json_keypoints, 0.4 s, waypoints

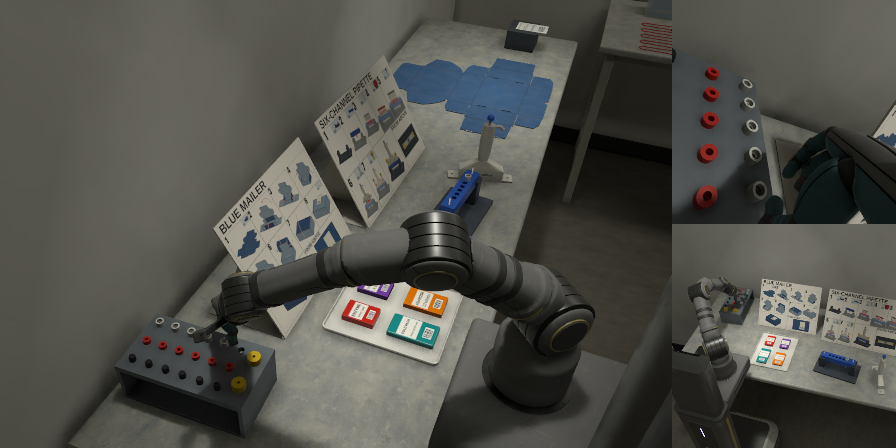R 577 113 115, -1 0 -100, 76 -65 -1, 12, tips 15 22 91, 14 57 92, 5 37 62. Base. Camera 104 736 991, 30 -72 -63, -92 -40 2
{"arm": {"points": [578.2, 112.8, 235.0, 565.1, 123.1, 115.1, 589.1, 102.2, 115.0], "thumb": [14.5, 22.2, 90.6], "index": [14.4, 56.8, 91.6], "middle": [5.0, 36.5, 61.9]}, "base": [0.0, 0.0, 0.000]}

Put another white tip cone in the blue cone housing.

{"arm": {"points": [580.1, 118.6, 210.6, 568.8, 128.4, 90.5, 592.9, 107.3, 90.7], "thumb": [14.5, 22.1, 90.6], "index": [14.3, 56.7, 91.6], "middle": [5.0, 36.6, 62.1]}}
